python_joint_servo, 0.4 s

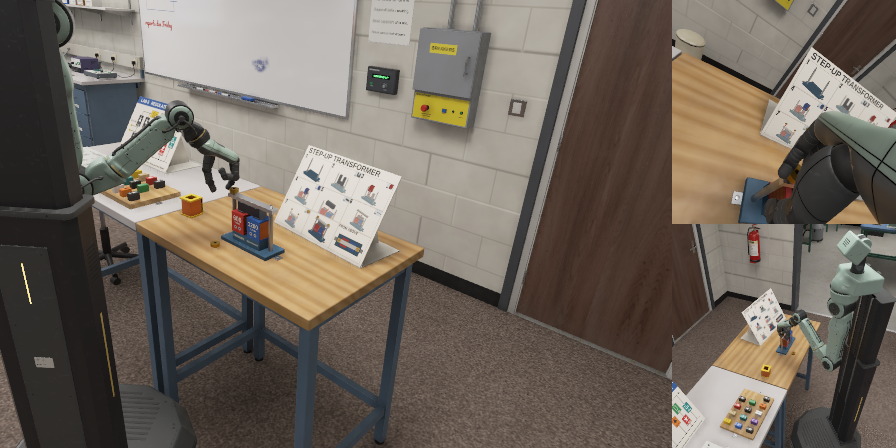R joints 65 -5 135 3 -92 -4, 277 -356 1058, -1 0 -100, 50 -87 0, 17, tips 20 27 149, 21 75 148, 8 52 90, -14 48 79. Torso joints 796. Base. Camera -1128 -686 1569, 92 -2 -40, 0 -100 7
arm.servo_j([1.141, -0.095, 2.348, 0.049, -1.614, -0.071])
arm.gripper.move(0.017)
arm.move_thumb(0.020, 0.027, 0.149)
arm.move_index(0.021, 0.075, 0.148)
arm.move_middle(0.008, 0.052, 0.090)
arm.move_ring(-0.014, 0.048, 0.079)
torso.move(0.796)
base.move(0.000, 0.000, 0.000)

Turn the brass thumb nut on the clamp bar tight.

arm.servo_j([1.170, -0.027, 2.276, 0.072, -1.612, -0.098])
arm.gripper.move(0.021)
arm.move_thumb(0.019, 0.027, 0.149)
arm.move_index(0.020, 0.083, 0.149)
arm.move_middle(0.008, 0.052, 0.089)
arm.move_ring(-0.014, 0.048, 0.080)
